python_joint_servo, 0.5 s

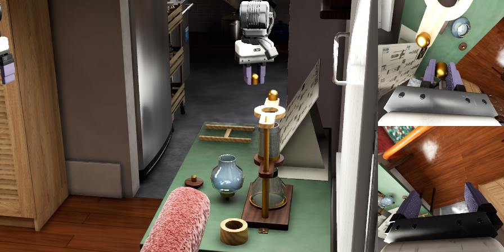R joints 65 11 -74 82 64 -97 67, 537 13 379, 0 0 -100, 0 -100 0, 94. L joints -42 42 51 114 57 -101 21, 182 612 338, 0 0 -100, 59 -81 0, 25. Torso joints 538. Base. Camera 1733 1199 845, -83 -42 -36, -44 90 -3
right.servo_j([1.133, 0.186, -1.285, 1.439, 1.115, -1.695, 1.162])
right.gripper.move(0.094)
left.servo_j([-0.734, 0.725, 0.884, 1.990, 1.003, -1.759, 0.363])
left.gripper.move(0.025)
torso.move(0.538)
base.move(0.000, 0.000, 0.000)

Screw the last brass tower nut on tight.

left.servo_j([-0.437, 1.000, 0.635, 1.634, 1.060, -1.708, 0.613])
left.gripper.move(0.013)
